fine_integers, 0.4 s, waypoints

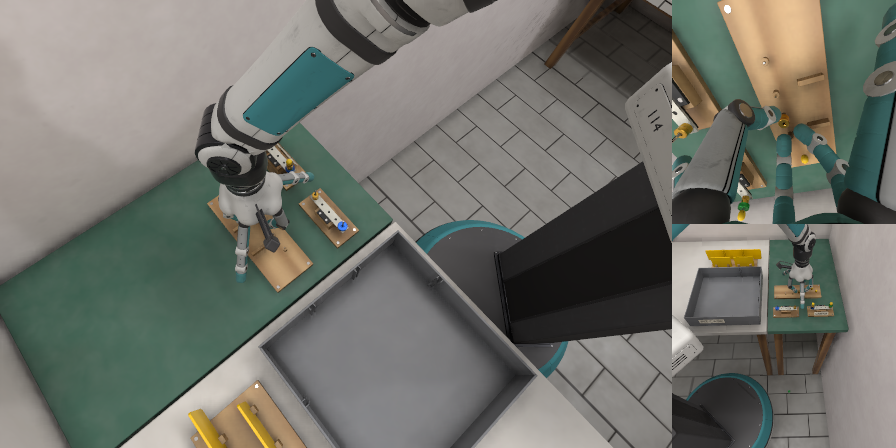R 676 -34 821, -1 0 -100, 87 -49 0, 22, tips 0 -19 147, 113 -36 129, 12 15 147, -11 16 147, -113 -37 129. Camera 560 228 1458, -3 -37 -93, -100 -1 4
67597,-3391,82134,27086,15910,-106,2248,0,-1907,14667,11253,-3640,12937,1179,1536,14666,-1123,1568,14653,-11277,-3660,12912

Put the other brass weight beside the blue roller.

67618,-3448,81222,27085,15908,-101,2236,0,-1829,14665,11338,-3680,12868,1133,1497,14633,-1124,1583,14651,-11301,-3675,12887
